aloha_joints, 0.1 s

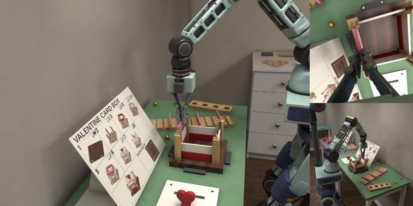R joints -20 36 20 97 -16 50 130, 455 296 978, 0 0 -100, -99 -12 0, 5. Torso joints 408. Base. Camera 125 1183 1464, 41 -82 -40, -90 -42 -6
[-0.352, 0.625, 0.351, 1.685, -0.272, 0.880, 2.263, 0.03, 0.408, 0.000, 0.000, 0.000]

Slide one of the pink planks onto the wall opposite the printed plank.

[-0.354, 0.632, 0.348, 1.687, -0.274, 0.871, 2.265, 0.00, 0.408, 0.000, 0.000, 0.000]
